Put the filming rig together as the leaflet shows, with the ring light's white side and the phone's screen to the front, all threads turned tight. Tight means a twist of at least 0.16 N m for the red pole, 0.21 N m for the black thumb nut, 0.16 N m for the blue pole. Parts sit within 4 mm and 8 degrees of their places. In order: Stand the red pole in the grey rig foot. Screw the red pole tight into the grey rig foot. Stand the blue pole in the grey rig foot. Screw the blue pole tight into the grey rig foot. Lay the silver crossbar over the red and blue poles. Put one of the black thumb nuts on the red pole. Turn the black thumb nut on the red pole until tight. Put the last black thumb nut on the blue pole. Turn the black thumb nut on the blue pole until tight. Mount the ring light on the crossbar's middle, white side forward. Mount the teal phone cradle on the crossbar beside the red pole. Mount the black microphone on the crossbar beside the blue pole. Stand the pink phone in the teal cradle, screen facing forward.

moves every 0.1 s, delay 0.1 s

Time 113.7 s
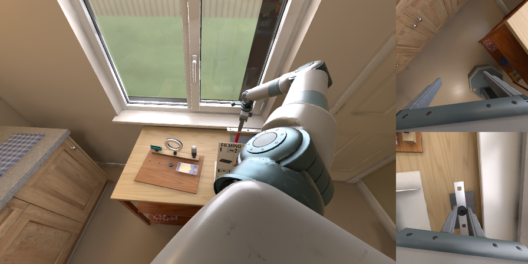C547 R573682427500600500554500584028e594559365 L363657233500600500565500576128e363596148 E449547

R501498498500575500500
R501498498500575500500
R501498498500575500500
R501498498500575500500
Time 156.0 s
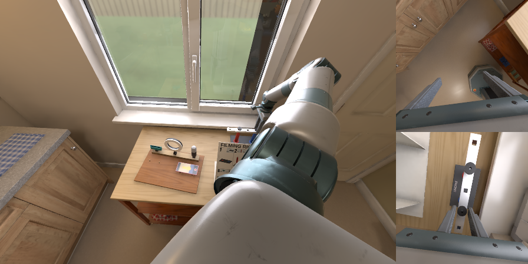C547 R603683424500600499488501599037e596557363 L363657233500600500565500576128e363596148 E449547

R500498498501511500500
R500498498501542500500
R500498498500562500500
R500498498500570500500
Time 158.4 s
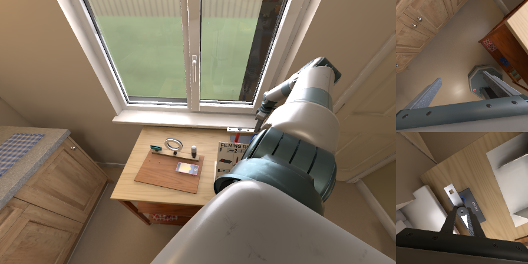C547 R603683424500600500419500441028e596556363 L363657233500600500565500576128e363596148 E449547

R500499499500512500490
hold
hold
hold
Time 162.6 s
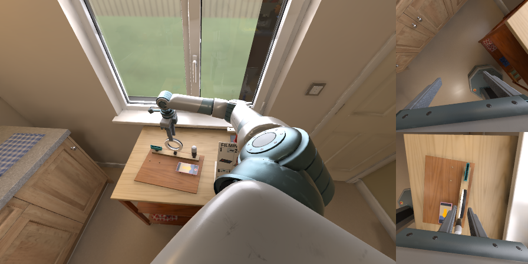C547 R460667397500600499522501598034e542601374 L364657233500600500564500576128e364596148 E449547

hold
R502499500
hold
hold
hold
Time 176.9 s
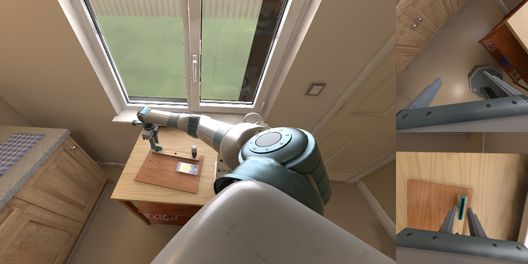C547 R427699405500600500522500597033e500612363 L364657233500600500564500576128e364596148 E449547

R501525499
R501515499
R501506500
R502501500500500500500
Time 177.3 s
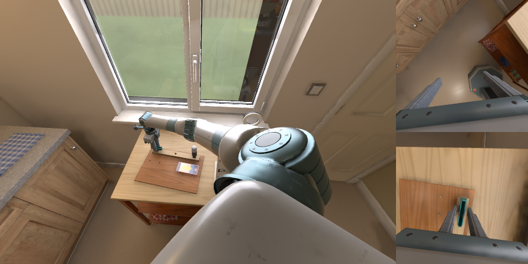C547 R427705405500600500522500597033e497613360 L364657233500600500565500576128e364596148 E449547

hold
hold
hold
R501499499500500500467
hold
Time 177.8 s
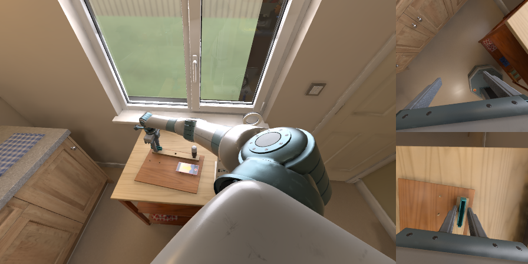C547 R428706405500600500522500598033e496613360 L364657233500600500565500576128e364596148 E449547

hold
hold
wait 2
R501487500
R503474500
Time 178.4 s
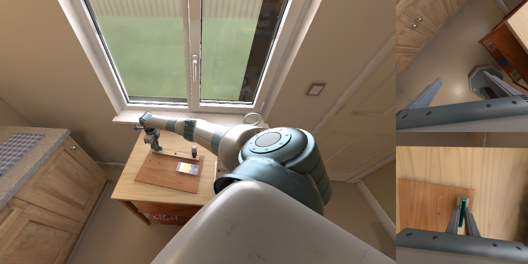C547 R427706405500600500522500598015e497613360 L364657233500600500565500576128e364596148 E449547

R510457502e523488518
R521449504
R537452507500499500500
R552460510499498500500
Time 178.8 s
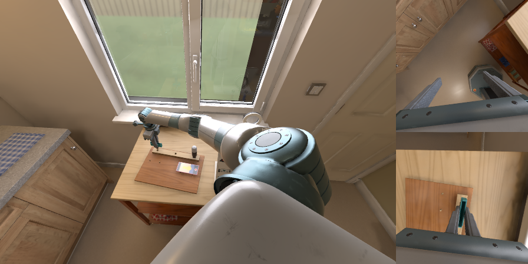C547 R431693406500600501522499597015e508609367 L364657233500600500565500576128e364596148 E449547

R562468512499498500500
R566471513499498500500
R566472513499498500500
R566472512
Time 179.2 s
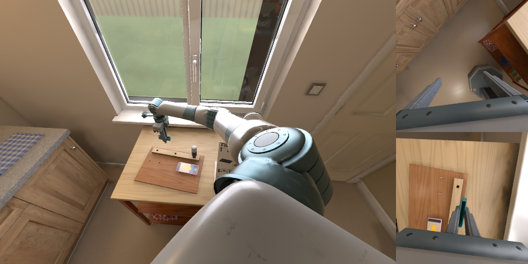C547 R450682409500600501520499598015e529606372 L364657233500600500564500576128e364596148 E449547

R565473512499498500500
R565474512
R566476513500498500500
R567477513500498499500
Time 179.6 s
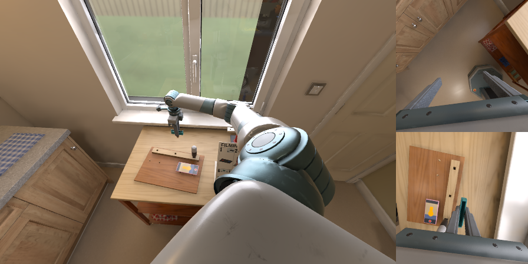C547 R471673413499600500518500598015e550599374 L364657233500600500565500576128e364596148 E449547

R567479514
R568481513499498499500
R568483513499498500500
R569485513500498500500
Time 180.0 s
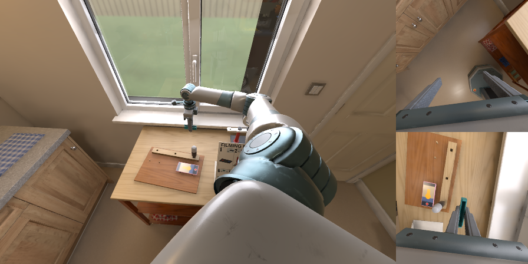C547 R493667417500600500516500599015e568589373 L363657233500600500564500576128e363596148 E449547

R569487513500498500500
R569490513500498500500
R569492513500498500500
R569494513500498500500
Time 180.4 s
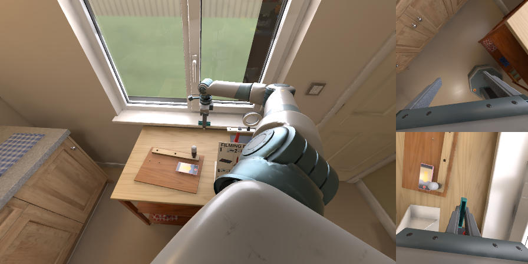C547 R515663421500600500514500599015e583576369 L363657233500600500564500576128e363596148 E449547

R570495513500498499500
R570495513500498499500
R570495513
R567497513500498500500
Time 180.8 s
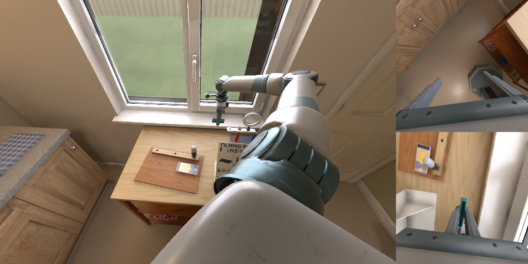C547 R538662426500600500511500599015e592561366 L363657233500600500564500576128e363596148 E449547

R555507511
R541517507
R523518504
R511513501
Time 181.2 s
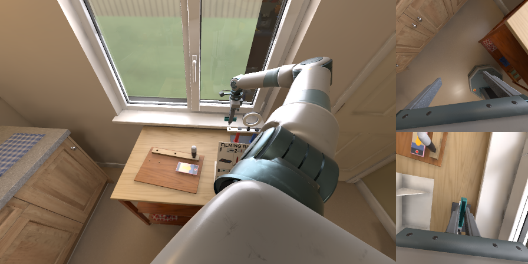C547 R556665429500600499510501600015e594557365 L363657233500600500564500576128e363596148 E449547

hold
hold
hold
hold
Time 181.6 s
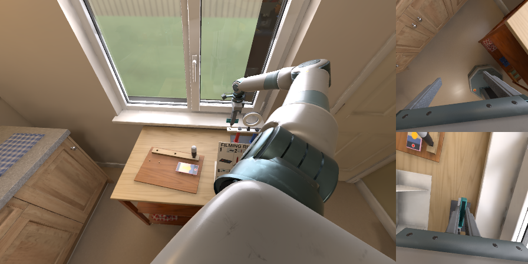C547 R557668429500600499510501600015e594558365 L363657233500600500565500576128e363596148 E449547

hold
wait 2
R499498498
hold
R499498497
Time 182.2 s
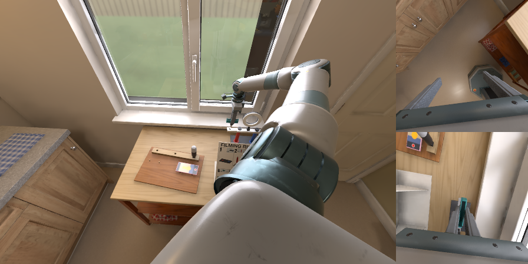C547 R557668429500600499510501600015e594558365 L363657233500600500565500576128e363596148 E449547

hold
hold
hold
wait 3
R500506498501499500500
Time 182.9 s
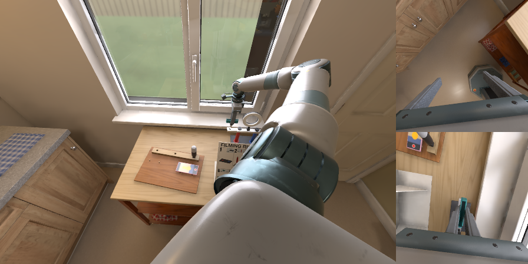C547 R557667429500600499510501600015e594557365 L363657233500600500565500576128e363596148 E449547

R500514497
R500517497
R500515498
R500513499
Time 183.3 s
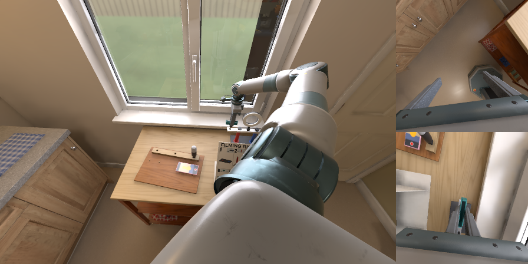C547 R557672429500600500509500600015e593561365 L363657233500600500564500576128e363596148 E449547

R500514498
R501514498
R501514498
R500510498
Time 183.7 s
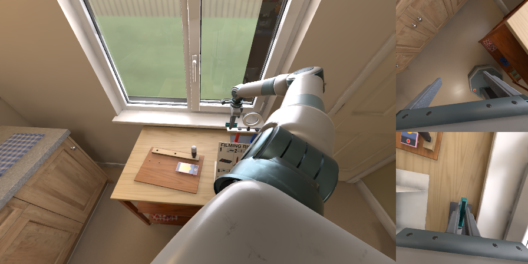C547 R557677429500600500509500600015e592565365 L363657233500600500565500576128e363596148 E449547

hold
hold
hold
R500499499500500500513
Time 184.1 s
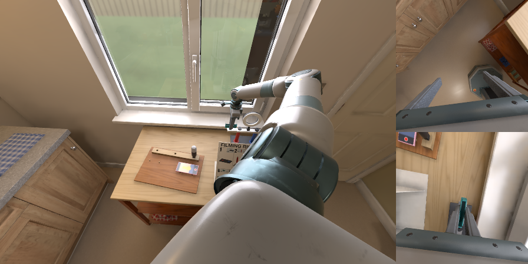C547 R557679429500600500509500600015e592566366 L363657233500600500565500576128e363596148 E449547

hold
hold
hold
R500492498
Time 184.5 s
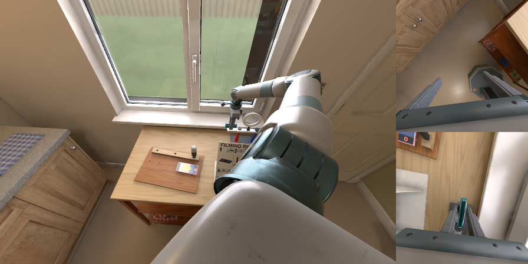C547 R557679429500600500509500600028e592566365 L363657233500600500564500576128e363596148 E449547

R500482498
R496467496
R489452491
R473453481500498500523
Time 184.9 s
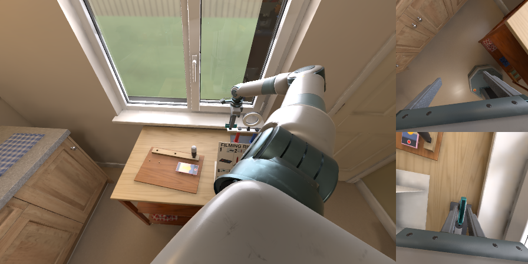C547 R556671428500600500509500600028e593559365 L363657233500600500565500576128e363596148 E449547

R455468469500497500500
R440488459500496500500
R433503456500496500500
R431509455500496500500
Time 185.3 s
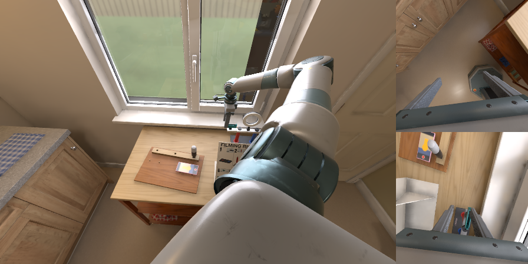C547 R539664418501600501505499600051e594557366 L363657233500600500564500576128e363596149 E449547

R431512455500496501500e482543507
R431511454500496501500
R431511454500496501500
R431511454499496501500
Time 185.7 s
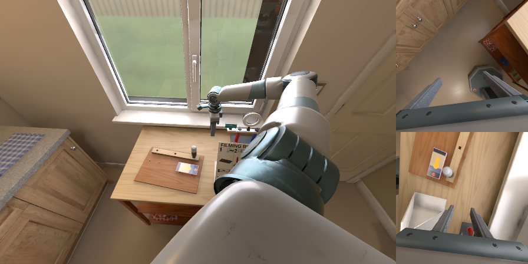C547 R516668404500600501501499600051e587572368 L363657233500600500565500576128e363596148 E449547

R432512455499496500500
R441516461500497500500
R456523471500498500500
R474523482
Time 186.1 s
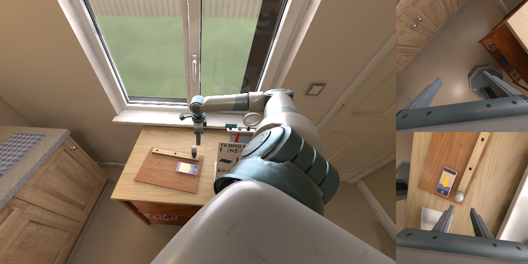C547 R495674391501600501497499600051e576589369 L363657233500600500565500576128e363596148 E449547

R488518490500499501500
R496509496
R500503498
R501501499500500500500
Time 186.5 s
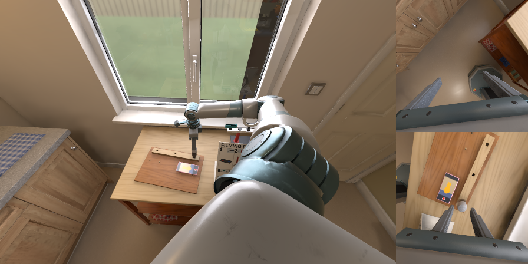C547 R492678389500600501496499600051e573593369 L363657233500600500565500576128e363596148 E449547

hold
hold
hold
hold
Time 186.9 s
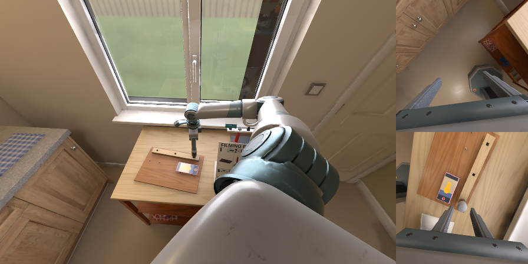C547 R492679389500600500496500600051e573593369 L363657233500600500565500576128e363596148 E449547

hold
hold
R502499499
hold
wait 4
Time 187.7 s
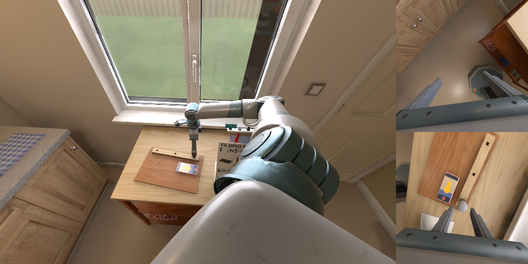C547 R492679389500600500496500600051e573593369 L363657233500600500564500576128e363596148 E449547

hold
R500508500
R500519500
R500533499
R500541499
R501544499
